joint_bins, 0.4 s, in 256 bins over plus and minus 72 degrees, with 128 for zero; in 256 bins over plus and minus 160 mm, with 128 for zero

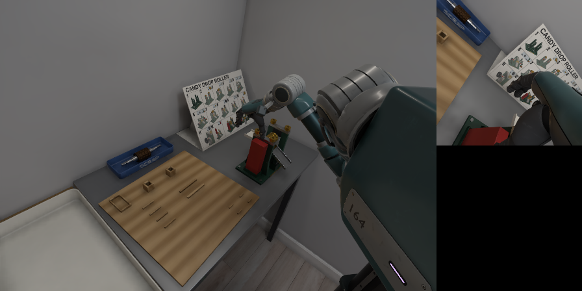R joints -37 8 80 135 37 -88 -2, 89 -532 252, -14 -11 -98, 64 -77 0, 88, tips 15 -5 125, 24 98 126, 6 99 125, -10 40 65, -21 39 59. Torso joints 846. Base. Camera 351 146 703, -18 -78 -60, -98 14 11

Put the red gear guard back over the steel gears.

134 135 117 135 118 117 140 235 128 128 128 128 128 128 128 128 128 128 128 128 128 128 128 128 128 128 128
